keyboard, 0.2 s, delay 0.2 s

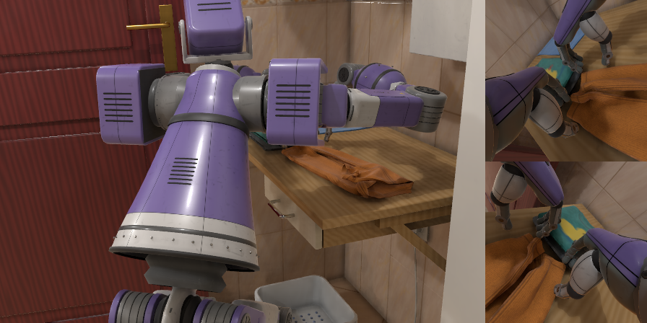R 215 440 1476, -2 100 1, -67 -2 74, 42, tips 15 18 124, 21 76 125, 4 76 125, -12 76 122. L 111 440 1434, 1 100 4, -29 4 -95, 42, tips 15 -18 124, 21 -76 125, 4 -76 125, -13 -76 121. Base. Camera 1268, -2 33 94, 100 5 0

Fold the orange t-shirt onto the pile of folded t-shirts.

R> f1 L> f1
